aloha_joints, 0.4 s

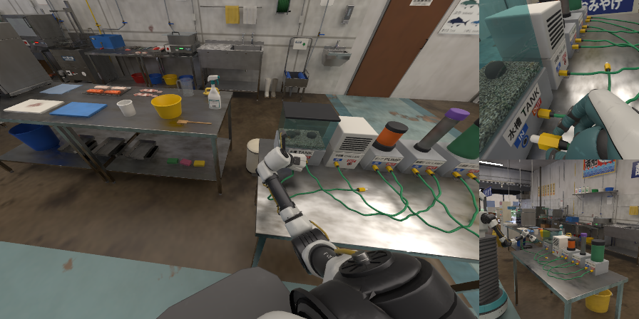R joints 18 20 88 -33 -88 130, 493 -514 119, 60 -36 -71, -52 -86 0, 6, tips 14 32 124, 15 61 126, 6 45 63, -10 43 56, -22 42 50. Torso joints 354. Base. Head -24 42. Camera 84 -38 659, 66 -30 -69, -41 -91 1
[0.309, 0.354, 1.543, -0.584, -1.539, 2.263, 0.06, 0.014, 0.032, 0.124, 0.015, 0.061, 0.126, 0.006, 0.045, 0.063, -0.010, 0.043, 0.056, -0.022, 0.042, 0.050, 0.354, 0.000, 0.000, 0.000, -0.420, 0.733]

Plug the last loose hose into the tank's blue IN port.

[0.357, 0.368, 1.250, -0.555, -1.352, 2.346, 0.00, 0.016, 0.053, 0.117, 0.019, 0.041, 0.118, 0.006, 0.045, 0.063, -0.011, 0.044, 0.056, -0.022, 0.042, 0.050, 0.354, 0.000, 0.000, 0.000, -0.418, 0.733]
